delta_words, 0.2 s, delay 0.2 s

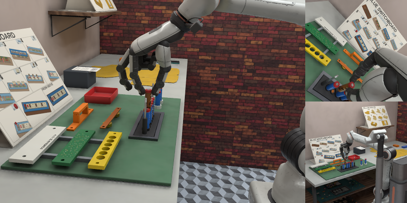R -2 231 856, 2 99 17, -99 0 12, 37, tips 29 48 177, 31 84 179, 6 127 178, -14 57 94, -30 56 84. Base. Camera 368, 1 30 95, 100 -4 0

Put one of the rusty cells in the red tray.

R left 23 up 38 away 39 tipaway 0 close 15t501504499i498496498m500500500r500500500l500500500
